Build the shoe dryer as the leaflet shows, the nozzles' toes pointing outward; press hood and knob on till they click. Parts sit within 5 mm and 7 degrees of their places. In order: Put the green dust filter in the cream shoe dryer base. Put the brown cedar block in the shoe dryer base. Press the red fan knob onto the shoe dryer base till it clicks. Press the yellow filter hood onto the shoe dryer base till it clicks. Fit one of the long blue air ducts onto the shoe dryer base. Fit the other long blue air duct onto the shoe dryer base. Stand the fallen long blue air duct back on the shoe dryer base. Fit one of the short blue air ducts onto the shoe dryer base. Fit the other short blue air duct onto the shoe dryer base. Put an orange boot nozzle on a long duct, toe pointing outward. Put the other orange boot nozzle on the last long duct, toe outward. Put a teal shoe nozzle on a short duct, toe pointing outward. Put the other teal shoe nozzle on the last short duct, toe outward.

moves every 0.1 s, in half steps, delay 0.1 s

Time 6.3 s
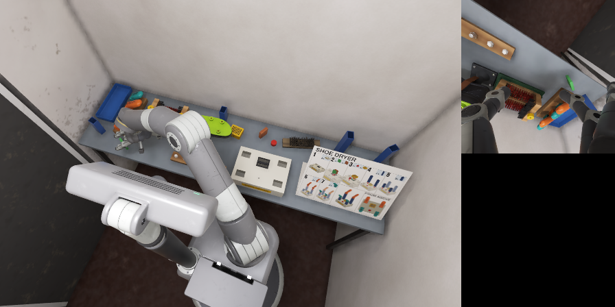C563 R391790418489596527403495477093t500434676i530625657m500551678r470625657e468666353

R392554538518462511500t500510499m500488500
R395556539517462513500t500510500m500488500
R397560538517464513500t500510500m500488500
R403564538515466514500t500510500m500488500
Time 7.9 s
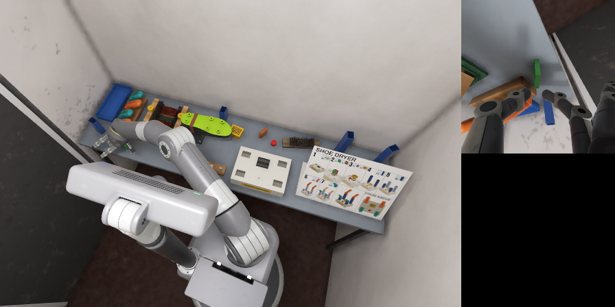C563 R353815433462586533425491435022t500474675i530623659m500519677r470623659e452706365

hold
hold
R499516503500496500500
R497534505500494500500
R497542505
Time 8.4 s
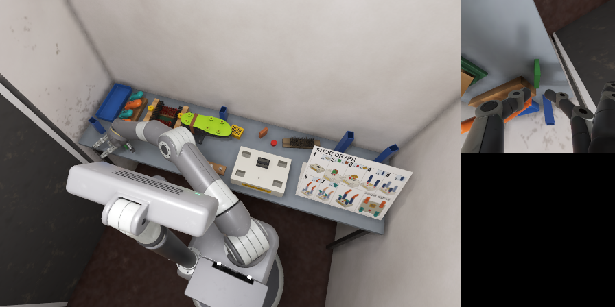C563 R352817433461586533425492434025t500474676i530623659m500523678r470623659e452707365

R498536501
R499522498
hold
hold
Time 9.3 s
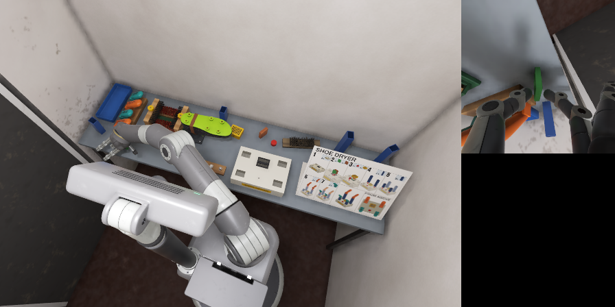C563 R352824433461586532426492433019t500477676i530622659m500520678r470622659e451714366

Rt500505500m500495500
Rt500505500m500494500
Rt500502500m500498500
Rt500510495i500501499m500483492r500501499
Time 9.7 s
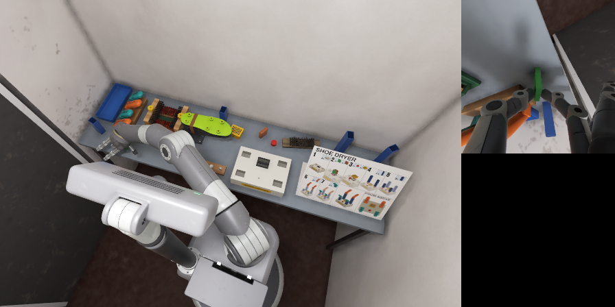C563 R352824433461586532426492433009t500482676i530622660m500515679r470622660e451713366

Rt500521490i500498502m500468482r500498502
Rt500529484i500494505m500458472r500494505
R508486497500502500500t500527485i500492506m500459473r500492506
R520464496500506500500t500527486i500491506m500459474r500491506
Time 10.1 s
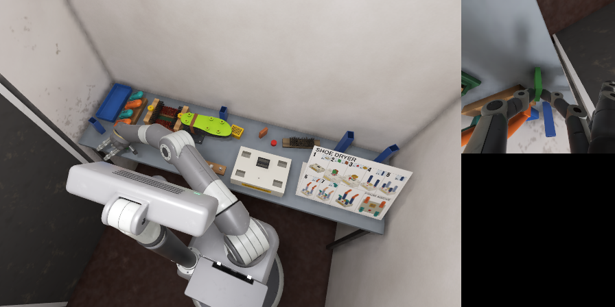C563 R352824433461586532426492433005t500484675i530619662m500512677r470619662e451714366

R543448490500516500500i500493505r500493505
R574450482500530500500i500492505r500492505
R596456477500540500500i500492505r500492505
R612460476499546498500
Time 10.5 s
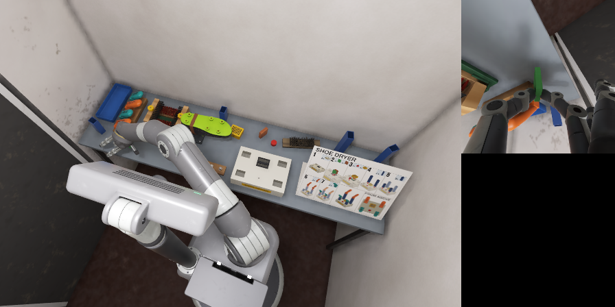C563 R361815431465586537418491443005t500484675i530609669m500512677r470609669e452697362

R621462477499550498500i500495503r500495503
R625464476499550498500
R624468474499550496500i500497502r500497502
R622470474499552496500
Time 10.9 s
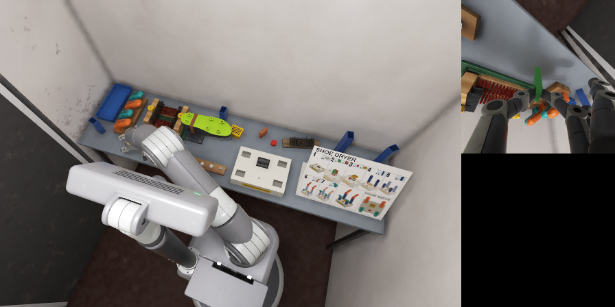C563 R387807426479586547404490475005t500484675i530602674m500512677r470602674e449675345

R622470474499552496500
R622470474501552496500i500500499r500500499
R623470476501552497500
R623470476499550498500i500500499r500500499
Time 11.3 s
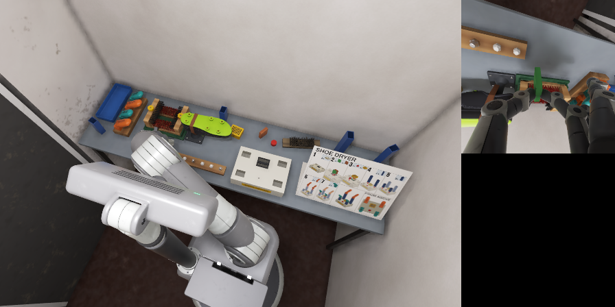C563 R415800420498586551401491513005t500484675i530600675m500512677r470600675e448664331

R623468476499550496500i500496502r500496502
R623468476499552496500
R623470476499552498500
R623470476499552498500
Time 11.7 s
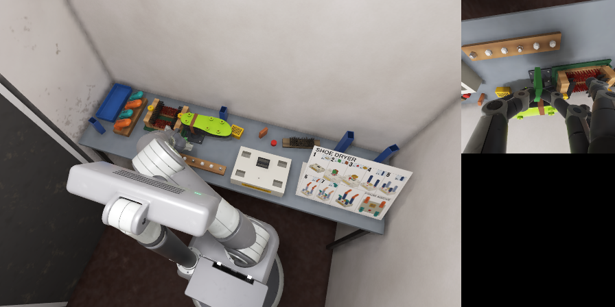C563 R442793415517586548413491549005t500484675i530597675m500512677r470597675e453656325

R623470476499550496500
R623470478497550497500
R623470478497552499500
R623468478499552498500
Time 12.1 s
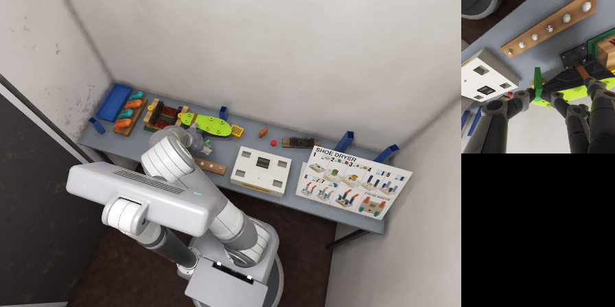C563 R469786409534586537437491577005t500484675i530596676m500512677r470596676e461650323

R623468478499550498500
R623470478499550498500
R626472479499552498500
R628482479497552499500
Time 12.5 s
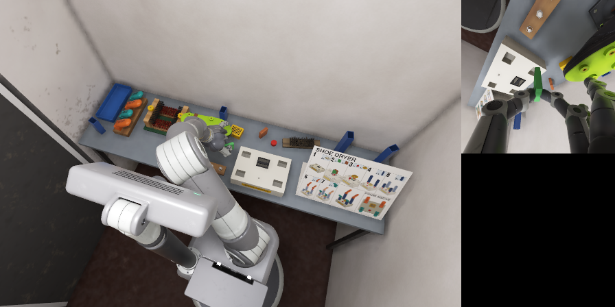C563 R496779404545587522471491595005t500484675i530596676m500512677r470596676e471645324

R626498479497550499500
R618528480499546498500
R602558483499540498500
R574590488499530498500
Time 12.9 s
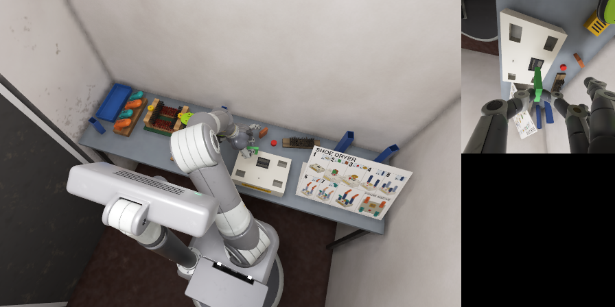C563 R524780399550587503509492599005t500484675i530596676m500512677r470596676e476646332

R546604493500518500500
R520590496502508499500
R506562498
R497528499
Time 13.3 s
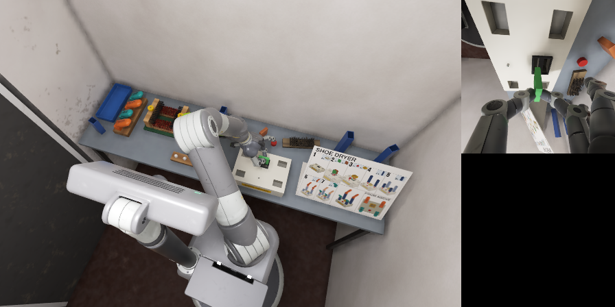C563 R536800397551586494525492597005t500484675i530596676m500512677r470596676e474660350

hold
hold
R500500500
hold
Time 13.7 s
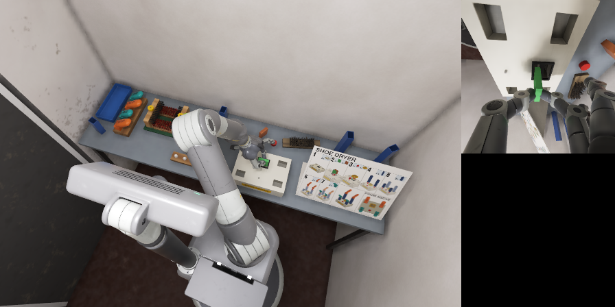C563 R535804397551586495524491597005t500484675i530596676m500512677r470596676e473662352

hold
hold
hold
R500502500
R501506497501500502500
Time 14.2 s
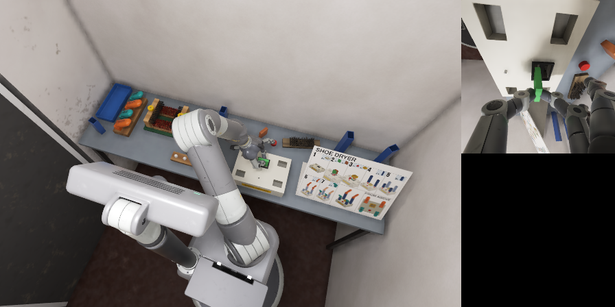C563 R535804397550586495524491597005t500484675i530596676m500512677r470596676e473662352

R501506497
R499506498
R500508500
R500510500
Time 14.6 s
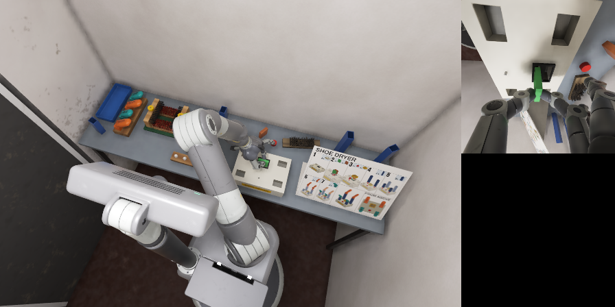C563 R535805396550587495524491597005t500484675i530596676m500512677r470596676e473663353

R500514500
R500518500
R500522500
R500526500
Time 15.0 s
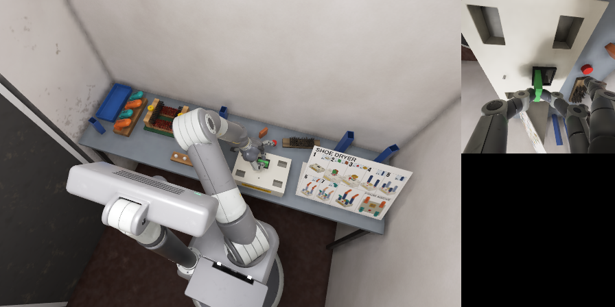C563 R535809396550587495524491597005t500484675i530596676m500512677r470596676e472665354

R500524500
R500520500
R500514500
R500508500
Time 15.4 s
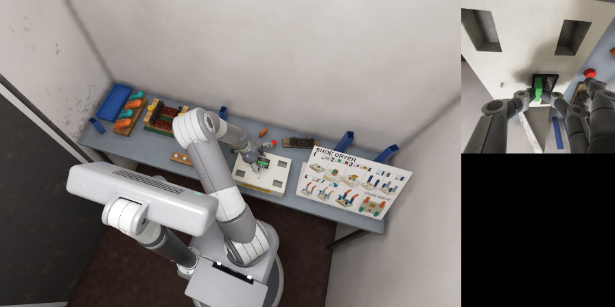C563 R535814396550587495524491597005t500484675i530596676m500512677r470596676e471669358

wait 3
Rt500514494i500499500m500477489r500499500
R500498500t500500499i500501500m500499500r500501500
Rt500499500i500501500m500501500r500501500
Rt500498500m500502500
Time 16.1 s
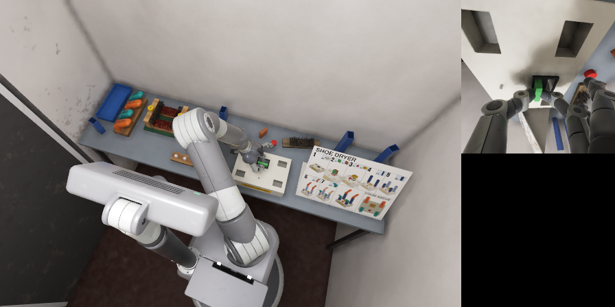C563 R535814397550587495524491597006t500483675i530595676m500513678r470595676e471670358

Rt500497500i500499500m500503500r500499500
Rt500494500i500507496m500506499r500507496
Rt500494501i500515491m500507500r500515491
Rt500496500i500520487m500505500r500520487
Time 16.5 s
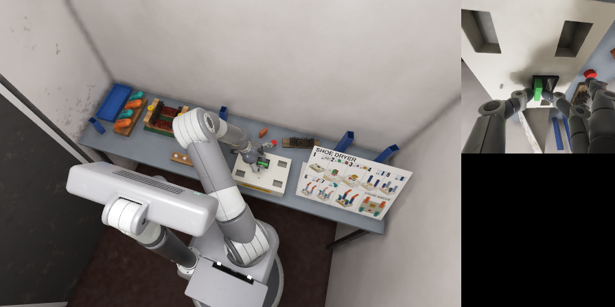C563 R535814397550587495524491597017t500479675i530600674m500518677r470600674e471670358

R499488498500498500500t500493500i500516489m500507500r500516489
R499466498500496500500t500486500i500513491m500514500r500513491
R501444504501484504500t500479500i500509494m500521500r500509494
R505432515501462508500i500505495r500505495
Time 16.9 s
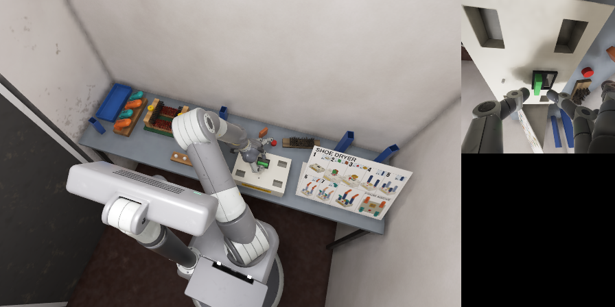C563 R535809397550587497521491597038t500468676i530621660m500530678r470621660e472667356

R507436527499444511500i500503497r500503497
R508452537498436513500
R507470540496436512500
R507484540496442512500e574472488
